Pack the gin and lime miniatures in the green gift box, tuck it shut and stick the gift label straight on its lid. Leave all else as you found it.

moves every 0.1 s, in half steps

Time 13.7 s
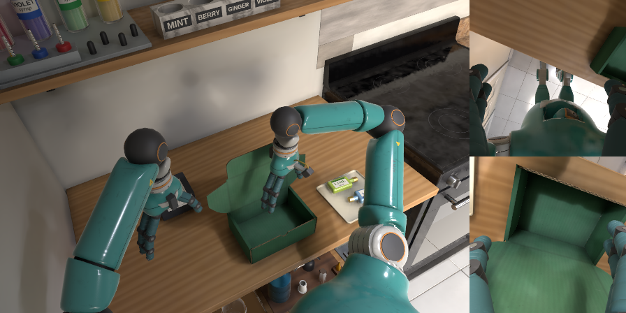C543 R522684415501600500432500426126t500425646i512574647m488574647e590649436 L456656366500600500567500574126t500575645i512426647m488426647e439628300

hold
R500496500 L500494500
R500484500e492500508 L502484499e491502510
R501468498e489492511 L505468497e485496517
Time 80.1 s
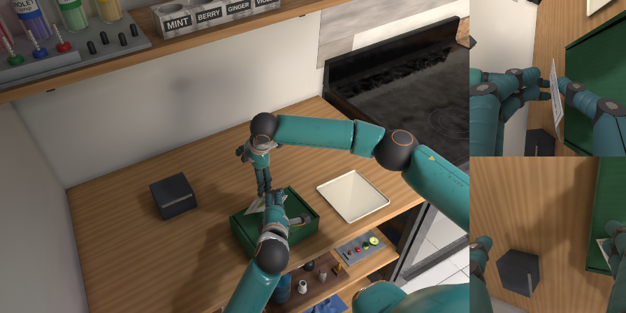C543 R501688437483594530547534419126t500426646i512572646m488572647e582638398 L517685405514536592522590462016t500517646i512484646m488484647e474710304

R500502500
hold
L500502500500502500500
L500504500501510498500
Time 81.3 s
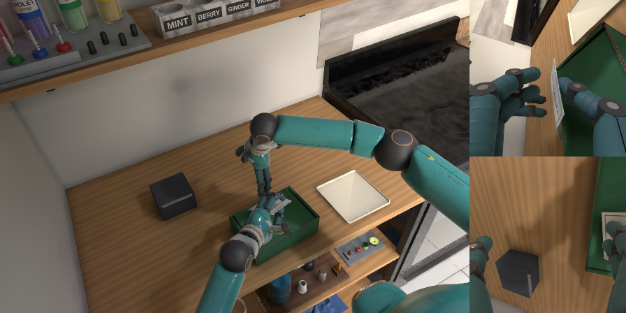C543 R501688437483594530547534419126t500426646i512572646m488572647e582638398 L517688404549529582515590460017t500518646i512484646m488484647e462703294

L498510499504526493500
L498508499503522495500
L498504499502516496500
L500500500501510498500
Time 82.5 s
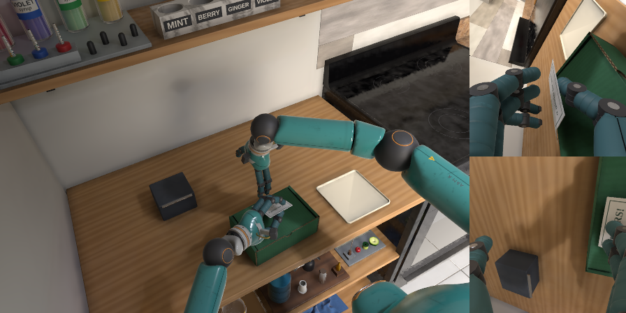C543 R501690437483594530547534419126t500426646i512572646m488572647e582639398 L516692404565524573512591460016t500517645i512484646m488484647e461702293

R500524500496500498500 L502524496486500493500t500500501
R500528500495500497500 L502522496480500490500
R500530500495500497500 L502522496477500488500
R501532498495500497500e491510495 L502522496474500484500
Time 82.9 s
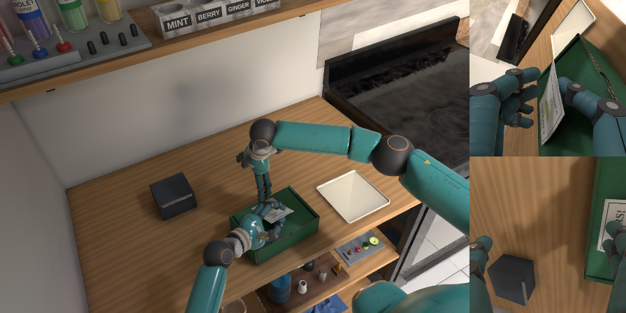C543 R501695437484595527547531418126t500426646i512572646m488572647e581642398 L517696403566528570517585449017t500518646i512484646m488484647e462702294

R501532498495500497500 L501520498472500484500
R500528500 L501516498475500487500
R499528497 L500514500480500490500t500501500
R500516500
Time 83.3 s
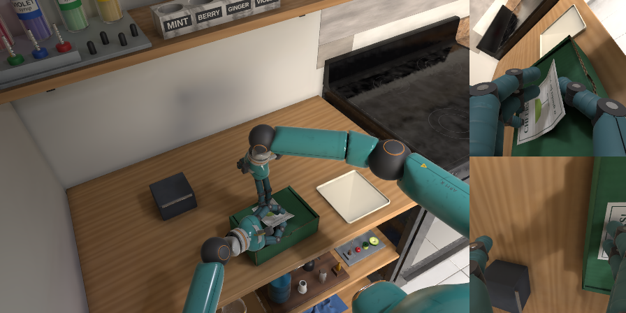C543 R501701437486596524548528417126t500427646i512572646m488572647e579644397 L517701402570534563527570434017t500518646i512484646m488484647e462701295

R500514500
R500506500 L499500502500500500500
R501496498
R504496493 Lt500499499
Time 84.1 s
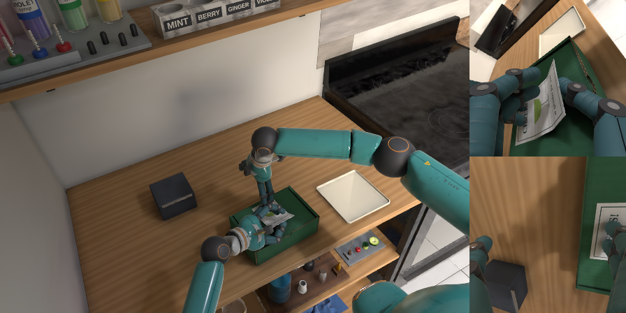C543 R502701435486596524548528417126t500427646i512571647m488572647e582644399 L517701402570534563527569433017t500518645i512484646m488484647e462701296

hold
R500506500i500502500
R501496498i500503500
R505496491i500504499 L500498500t500500501
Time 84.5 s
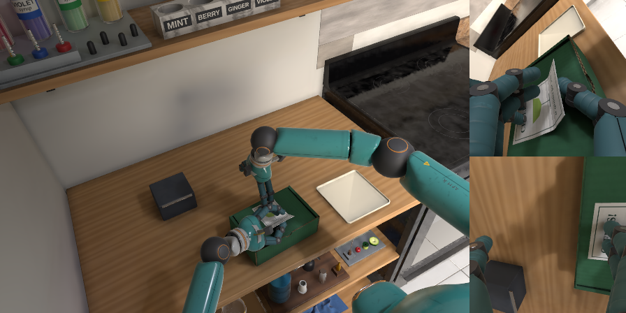C543 R503701434487596523548527416126t500427646i512571647m488572647e582644399 L517701402570534563527569433017t500517645i512484646m488484647e462701296

R507498486
R506508489i500500499
R502516496i500499500
R501518498
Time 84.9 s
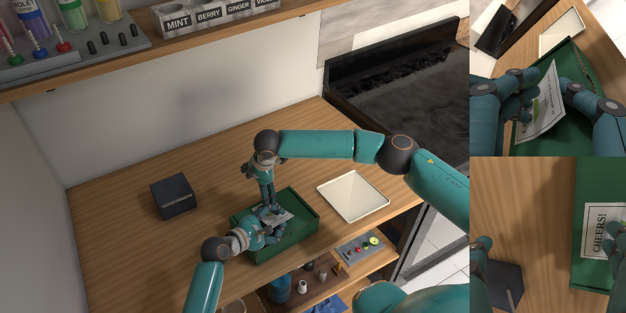C543 R504701432486596524548528417126t500426646i512573646m488572647e585644400 L517701402570534563527569433016t500517646i512484646m488484647e462701296

hold
hold
hold
hold
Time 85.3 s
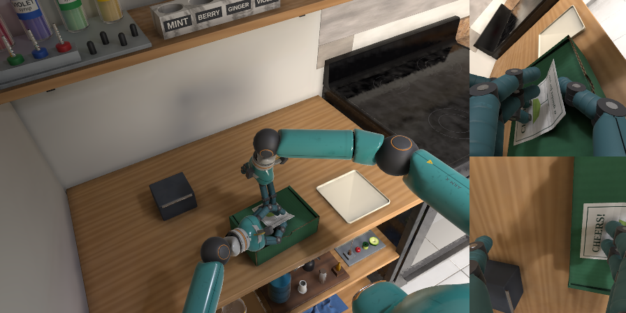C543 R504701432486596522548526416126t500426646i512571646m488571647e584644400 L517701402570534563527569433017t500518646i512484646m488484647e462701296

Rm500502499 Lt500500499
hold
Rm500503499
L497498501
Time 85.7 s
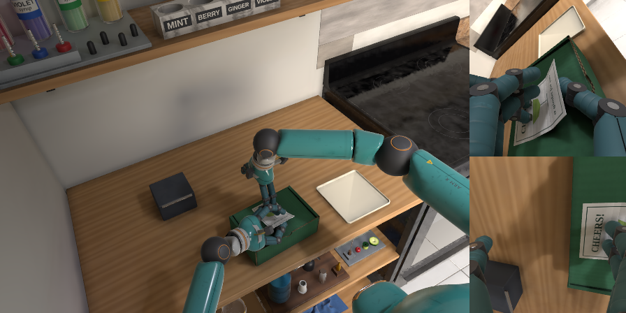C543 R504701432487597522548526416126t500427646i512571647m488572646e584644400 L517701402570534563527569433017t500518645i512484646m488484647e462701296

Ri500502500m500501500
Rm500499501 L497498501
hold
Rm500499500
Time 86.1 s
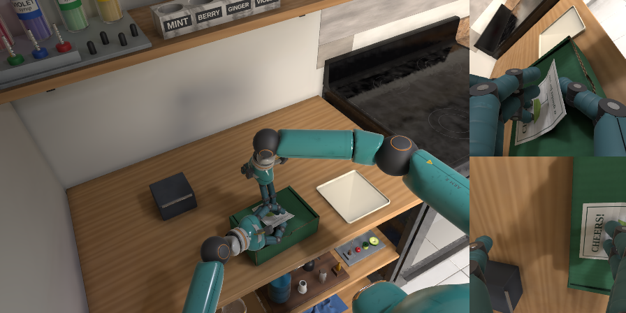C543 R504701432487597522548526416126t500427646i512571647m488573647e584644400 L517701402570534563527569433017t500518645i512484646m488484647e462701296

Ri500503500 Lt500499500
L500500500496500498500
L503500495491500495500
R499516502 L504502493489500494500
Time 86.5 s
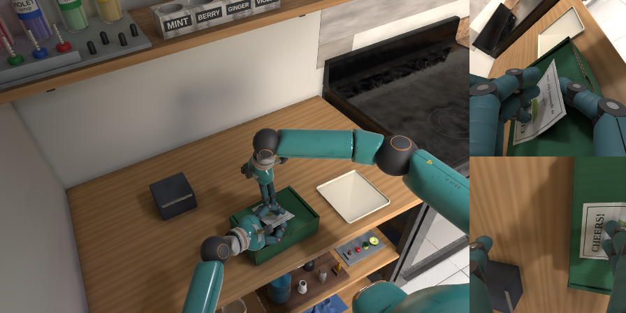C543 R504701432487597522548526416126t500427646i512571647m488572646e584644400 L517701402570534562528567432017t500517645i512484646m488484647e461701296

Ri500503499 L506502489490500493500
L506500488490500493500
L508500488491500495500
Ri500502499 L509500487493500496500e491492495
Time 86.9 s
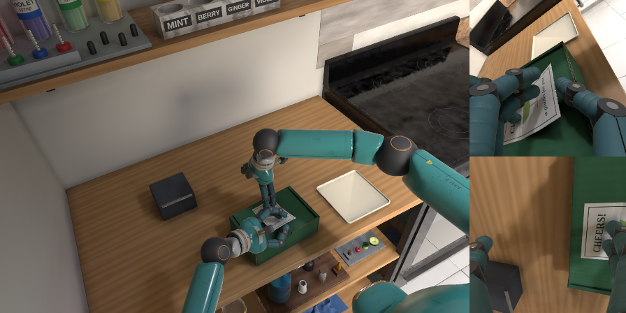C543 R504701432487597522548526416126t500427646i512573647m488572646e584644400 L519701399572536560531560426016t500517645i512484646m488484647e461701295

L512500481493500496500
R499516502504500502500 L508500484
L504500493498502499500
hold
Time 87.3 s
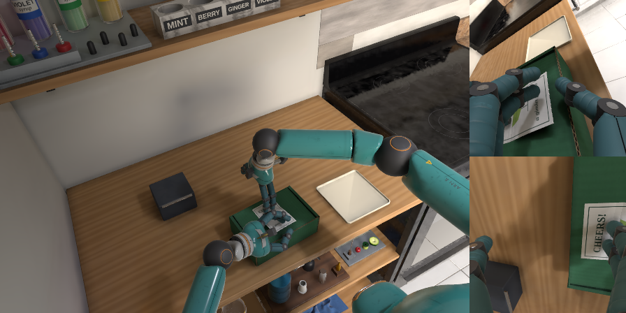C543 R504701432487597522548526416126t500427646i512573647m488572646e584644400 L521701396573537558532557424016t500517645i512484646m488484647e459700293

hold
Ri500501499
hold
hold
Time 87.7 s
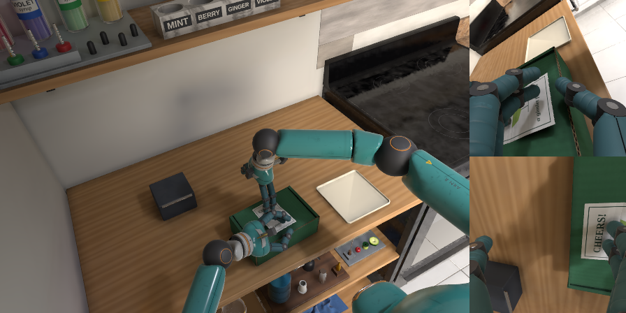C543 R504701432487597522548526416126t500426646i512573646m488572646e584644400 L521701396573537558532557424016t500517645i512484646m488484647e459700293

R499506502t500505500i500494500m500494500 L491488491509500505500
R499496502i500493501 L479476480518500509500
R500488500t500504500i500493501m500494501 L465470477523500512500
R500484496502500501500t500503500i500493501m500494501 L453472482524500515500
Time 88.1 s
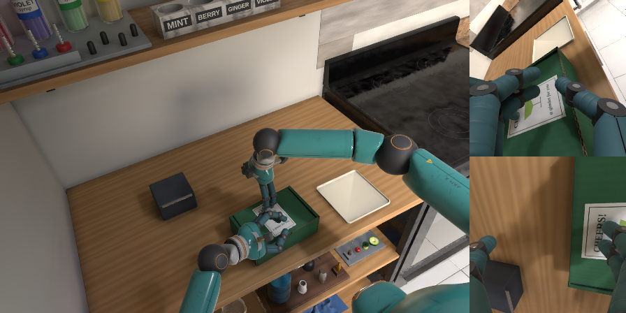C543 R504700432486596523548527417118t500431646i512567646m488567647e585643401 L516697393571534562528567431016t500517645i512484646m488484647e457699288

R504490493496500498500t500503500m500495500 L439478491526500516500
R505496491495500497500t500503500i500495500m500496500 L428484499527500514500
R506500489493500496500t500503500i500496500m500496500 L426486504527500514500
R506502488493500496500t500503500i500496500m500496500 L425486506527500514500
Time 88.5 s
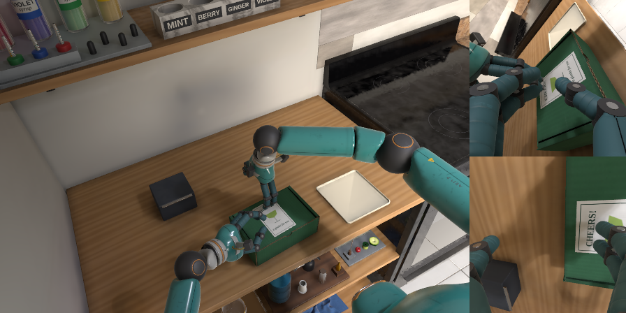C543 R505698430488597520549523416108t500435646i512560647m488561647e585643400 L501692392567529568519582446016t500517645i512484646m488484647e456699282

R506502488493500496500t500503500i500496500m500496500 L425486506524500515500
R508502488493500496500t500504500i500495500m500496500 L429486506524498515500
R508502488493500496500t500504500i500495500m500496500e499494497 L442488504521498511500
R508504488493500496500t500504500i500495500m500496500e496494498 L458494503516500508500
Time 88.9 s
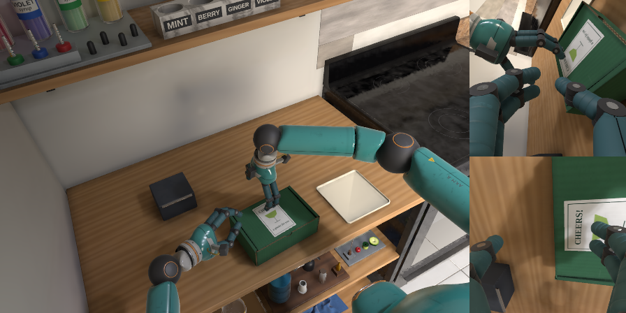C543 R507699427491598515549517415099t500440646i512555647m488556647e585642400 L486688393564523573510592462016t500517645i512484646m488484647e457700281

R506502489493500496500t500503500i500495500m500496500e496500498 L477498501
R506510489494500495500t500503500i500495500m500496500 L493502501
R505508491t500504500i500495500m500496500
R505510491496498498500t500504500i500495500m500495500
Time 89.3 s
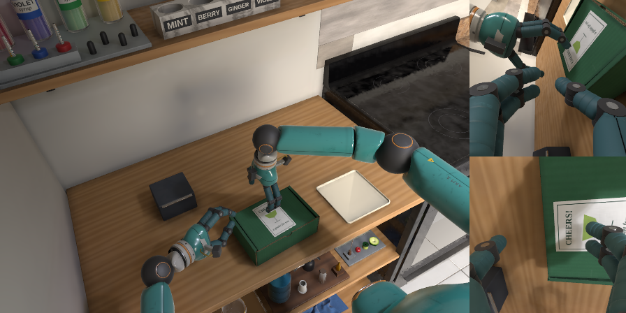C543 R508699424493599511549513414089t500444646i512550647m488552647e584642400 L483688393564522574508593465016t500517645i512484646m488484647e457700281

R504512493t500504500i500495500m500495500
R503512495498500499500t500504500i500495500m500495500
R503512495t500504500i500495500m500495500
R505512496498500499500t500504500i500495500m500495500
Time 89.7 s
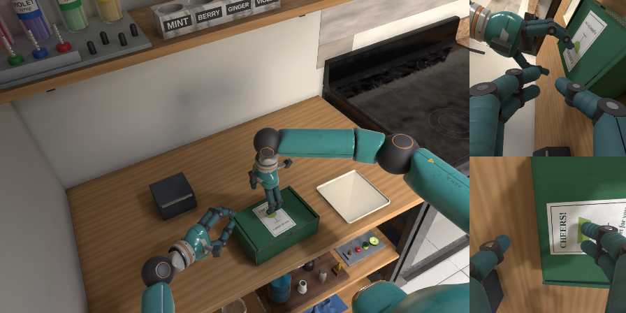C543 R509702423494599510550511414079t500449646i512544647m488546647e585644401 L483688393564522574508593465016t500517645i512484646m488484647e457700281

R503512495t500504500i500495500m500495500
R502512496498500499500t500504500i500495500m500495500
R502512496t500504500i500495500m500495500
R503512495498500499500t500504500i500495500m500495500
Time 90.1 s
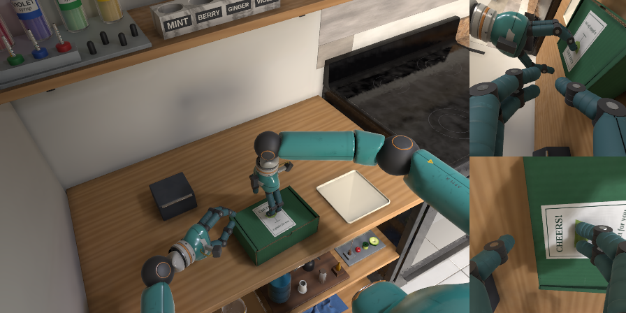C543 R509704422495600508550510414069t500453646i512538647m488540647e585645401 L483688393564522574508593465016t500517645i512484646m488484647e457700281

Rt500504500i500495500m500495500
Rt500504500i500495500m500495500
Rt500504500i500495500m500495500
Rt500505500i500495500m500495500
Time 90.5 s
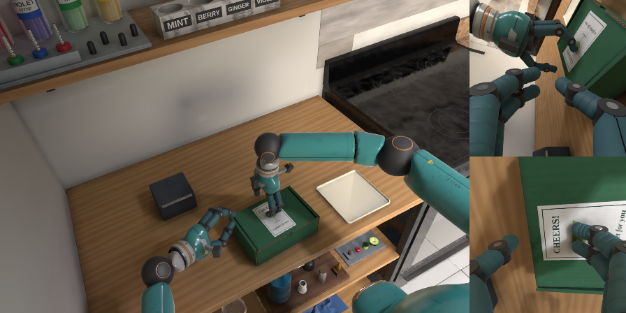C543 R510705421495600508550509414060t500457646i512534647m488535647e585645401 L483688393564522574508593465016t500517645i512484646m488484647e457700281

Rt500505500i500495500m500495500
Rt500505500i500495500m500495500
Rt500505500i500495500m500495500
Rt500505500i500495500m500495500
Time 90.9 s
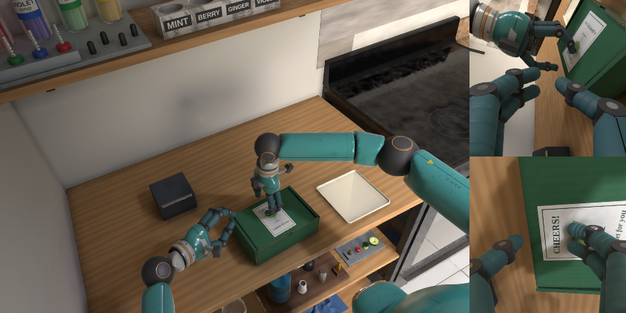C543 R510705421495600508550509414050t500463646i512530647m488530647e585645401 L483688393564522574508593465016t500517645i512484646m488484647e457700281

Rt500506500i500499500m500495500
Rt500506500i500501500m500495500
Rt500506500m500495500
Rt500506499m500495500
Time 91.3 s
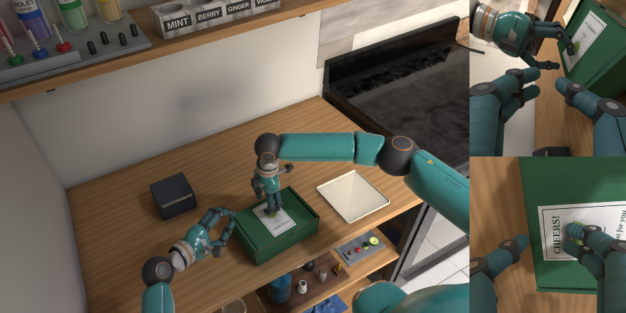C543 R510705421495600508550509414038t500471646i512528646m488524647e585645401 L483688393564522574508593465016t500517645i512484646m488484647e457700281

Rt500506499m500495500 L500502500
Rt500506500m500495500
Rt500505500m500495500
Rt500505500m500495500
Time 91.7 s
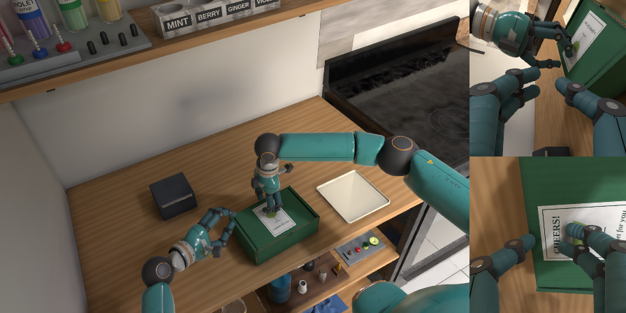C543 R510705421495600508550509414028t500478646i512528646m488518647e585645401 L483688393564522574508593465016t500517645i512484646m488484647e457700281

Rt500505500m500495500
Rt500505500m500495500
Rt500505500m500495500
Rt500505500m500495500
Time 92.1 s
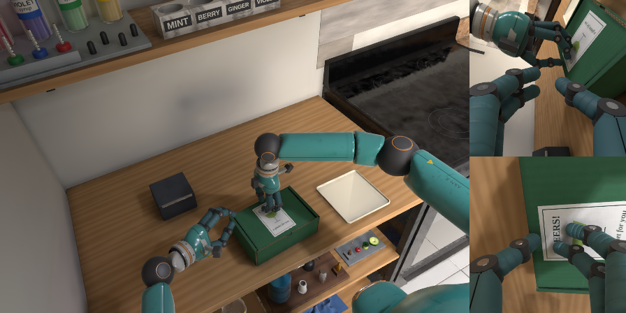C543 R510705421495600508550509414019t500484645i512528646m488512647e585645401 L483688393564522574508593465016t500517645i512484646m488484647e457700281

Rt500505500m500494500
Rt500505500m500494500
Rt500505500m500495499
Rt500505500
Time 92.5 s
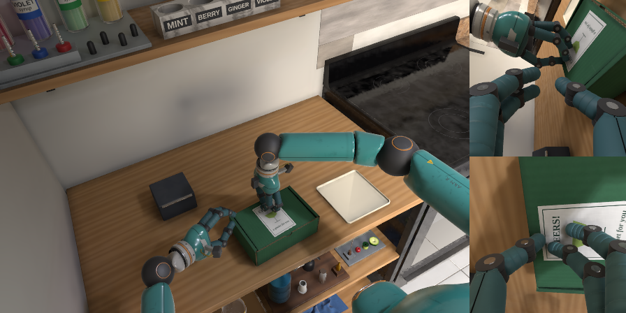C543 R510705421495600508550509414010t500490645i512528646m488506647e585645401 L483688393564522574508593465016t500517645i512484646m488484647e457700281

Rt500505500m500498500
Rt500501499i500498500m500498500
Rt500505497i500494499m500494498
Rt500510495i500490498m500491496
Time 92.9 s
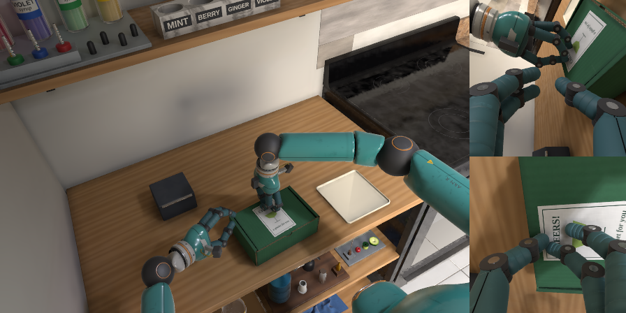C543 R510705421495600508550509414004t500493645i512526646m488504646e585645401 L483688393564522574508593465016t500517645i512484646m488484647e457700281

Rt500512494i500489497m500490495
Rt500507497i500495499m500493497
R500496500t500498502i500500502m500501501
R500492500i500501503
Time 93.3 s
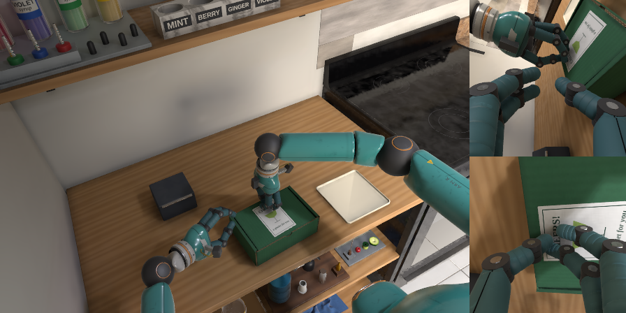C543 R510705421495600508550509414000t500497644i512518645m488503646e586645401 L483688393564522574508593465016t500517645i512484646m488484647e457700281

R500490500t500498502i500499502m500501501
R500494500i500496501
Ri500495500m500500499
R501502498i500494500
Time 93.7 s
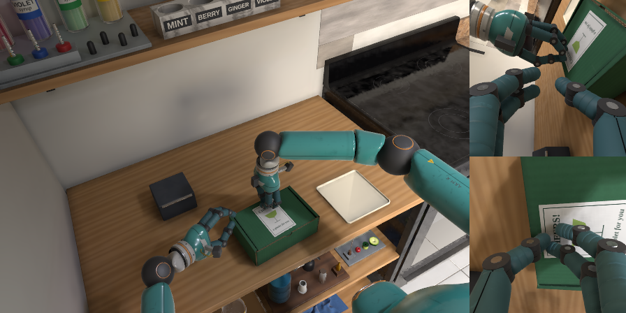C543 R510704421495600508550509414000t500495646i512517647m488504647e586645401 L483688393564522574508593465016t500517645i512484646m488484647e457700281

R501508498i500494500
R501514498i500494500
R501514498i500494500
Ri500494500
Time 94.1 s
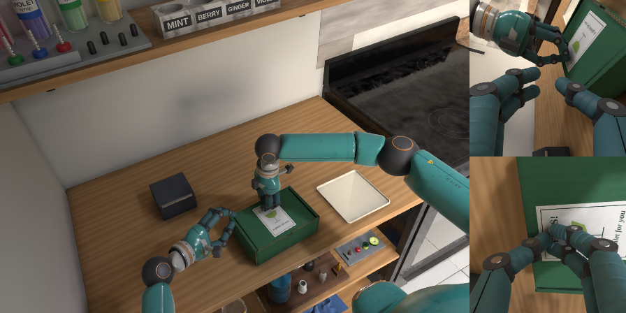C543 R510705421495600508550509414000t500495646i512509647m488505646e586646401 L483688393564522574508593465016t500517645i512484646m488484647e457700281

R499506502t500501500i500499500
Rt500506497i500497498m500495498
hold
hold
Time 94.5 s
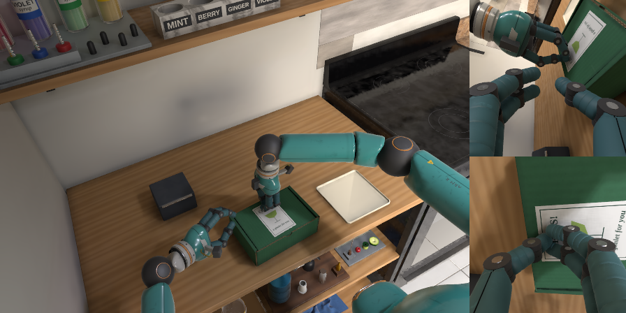C543 R510706421495600508550509414000t500497645i512506646m488504646e586646401 L483688393564522574508593465016t500517645i512484646m488484647e457700281

R501504494t500509496i500494498m500492497
R502504479504500502500t500512494i500492497m500490496
R502506465505500503500
R504506462505498503500
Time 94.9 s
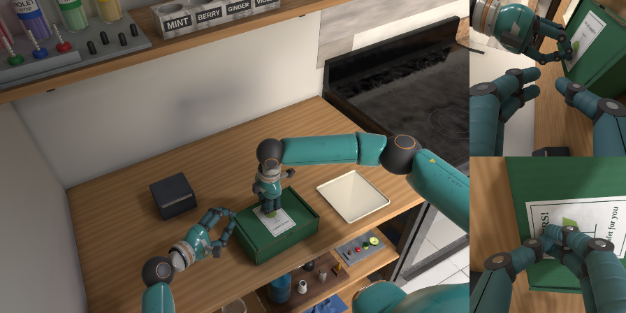C543 R510706418494599510550511414000t500498644i512504645m488502646e588646402 L483688393564522574508593465016t500517645i512484646m488484647e457700281

R502504470504500502500t500510494
R500504487502500501500i500494497
hold
Rt500511494i500493497
hold
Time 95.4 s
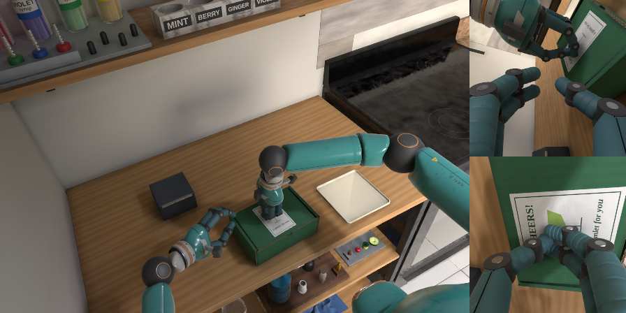C543 R510706413492599512550514415000t500498644i512504645m488502646e589645403 L483688393564522574508593465016t500517645i512484646m488484647e457700281

R506504488498500499500
R519506467496500498500
R531506453495500497500i500494497m500492496
R536508449494500495500
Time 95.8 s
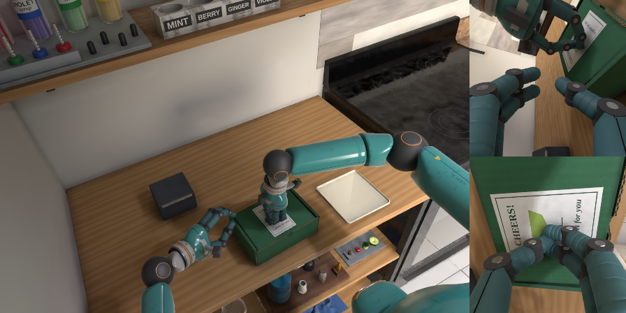C543 R514706407493599510550513415000t500498644i512504645m488502645e592645405 L483688393564522574508593465016t500517645i512484646m488484647e457700281

R538506466
R544506498496500498500
R528504528
R499504546
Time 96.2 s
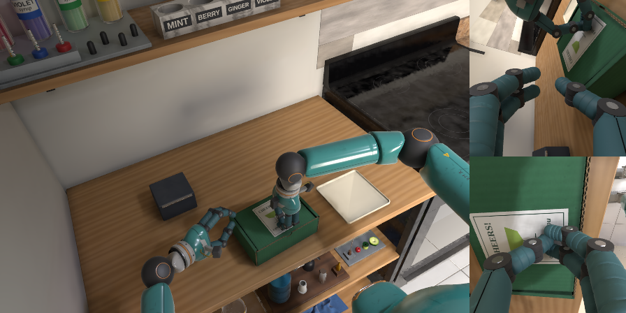C543 R521706406494599508551510414000t500498644i512504645m488502645e599646407 L483688393564522574508593465016t500517645i512484646m488484647e457700281

R476504555
R467504555 L499500502
R465506554
R466506557
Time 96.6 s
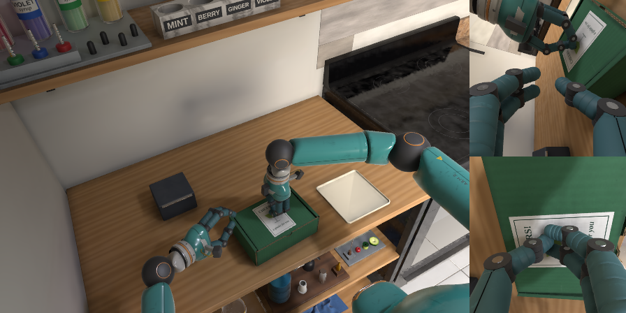C543 R515706417495600507551509414000t500498644i512504645m488502645e592647405 L483688393564522574508593465016t500517645i512484646m488484647e457700281

R462506539
R456506507
R471506478
R503508459
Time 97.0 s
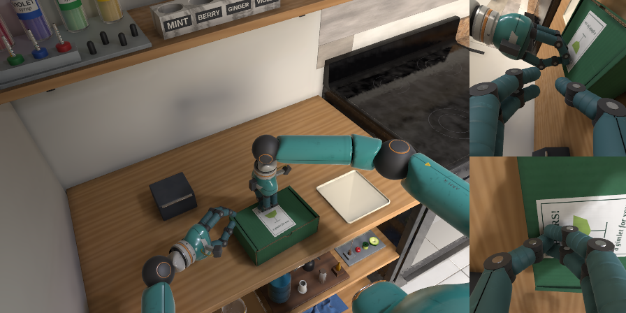C543 R508706419495600508550509414000t500498644i512504645m488502645e584647400 L483688394564522574508593465016t500517645i512484646m488484647e457700281

R530508450
R540506449
R542506450
R541506451
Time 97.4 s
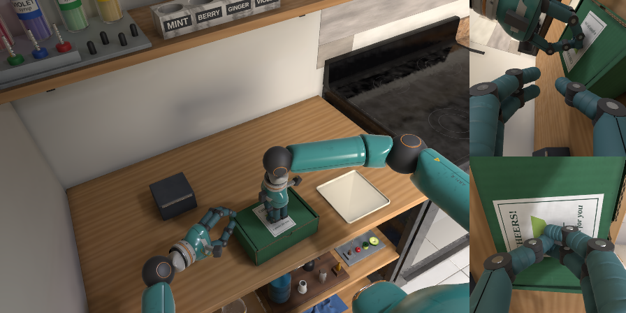C543 R515706409494599509551510414000t500498644i512504645m488502645e593647405 L483688394564522574508593465016t500517645i512484646m488484647e457700281

R540506453
R535506458
R525506468
R513506484
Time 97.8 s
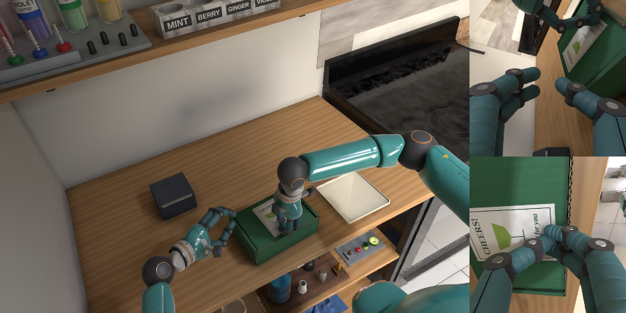C543 R522707400494599509551510414000t500498644i512504645m488502645e599647407 L483688393564522574508593465016t500517645i512484646m488484647e457700281

hold
hold
R502478501t500510495
R507452504t500500498i500502500m500501499
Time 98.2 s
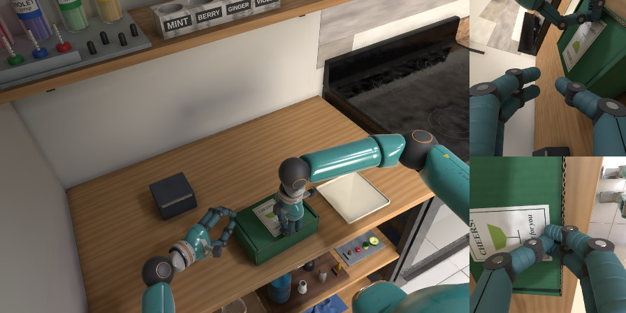C543 R522705400495600508551509414000t500498644i512504645m488502646e599647407 L483688394564522574508593465016t500517645i512484646m488484647e457700281

R521438520t500482502i500517502m500518502
R540442536t500473502i500522502m500524501
R554444553t500472502i500525501m500527501
R562448559t500482500e560470511
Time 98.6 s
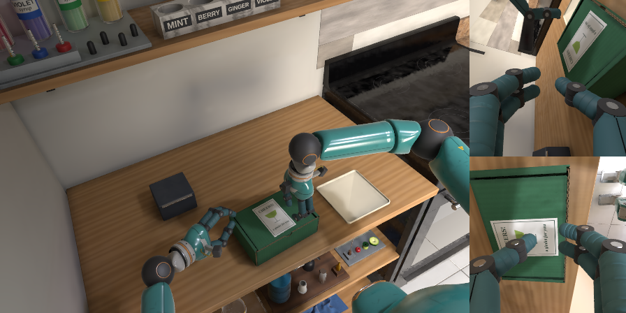C543 R530692407495600508550510414032t500474646i512524647m488523647e607640409 L483688393564522574508593465016t500517645i512484646m488484647e457700281

R553458550i500509500
R540470536
R521484520
hold
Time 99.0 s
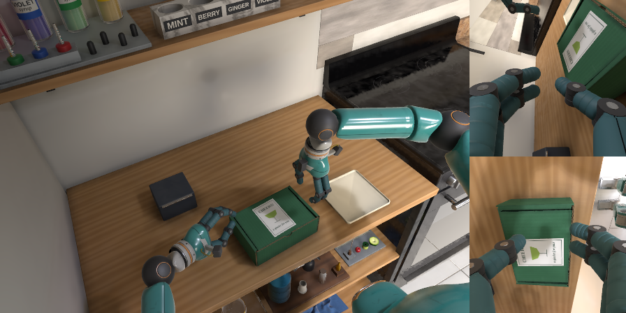C543 R539685415495600508550510414049t500466645i512532647m488533647e616637410 L483688394564522574508593465016t500517645i512484646m488484647e457700281

hold
hold
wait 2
R498498499
hold
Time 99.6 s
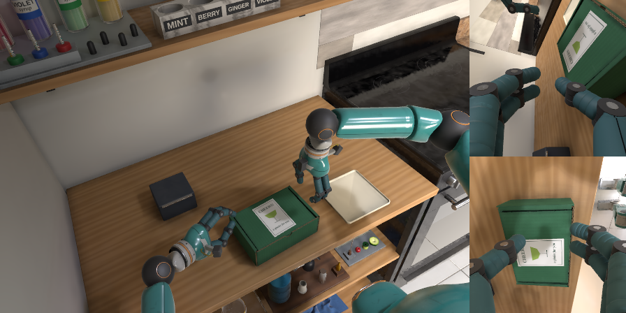C543 R539685415495600508551509414050t500466645i512533647m488533647e616637410 L483688394564522574508593465016t500517645i512484646m488484647e457700281

hold
hold
hold
hold
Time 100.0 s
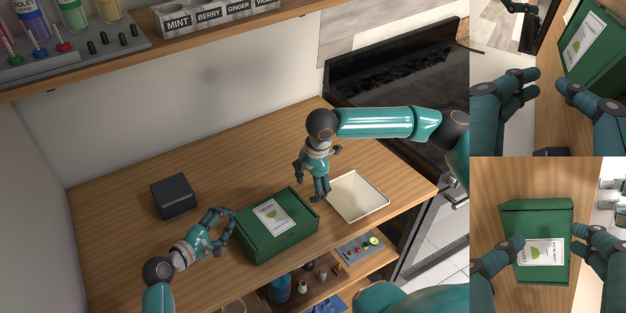C543 R539684415495600508550509414050t500466645i512533647m488533647e616637410 L483688394564522574508593465016t500517645i512484646m488484647e457700281

hold
hold
hold
hold
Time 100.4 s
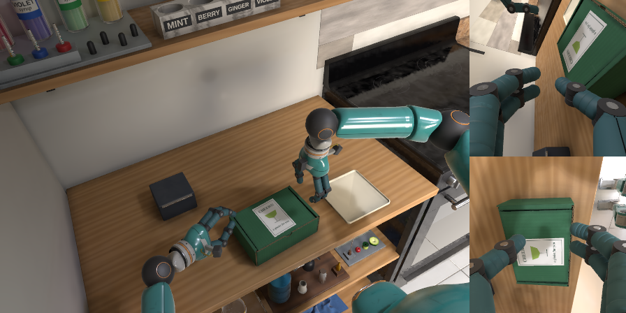C543 R539684415495600508551509414050t500466645i512533647m488533647e616637410 L483688394564522574508593465016t500517645i512484646m488484647e457700281

done
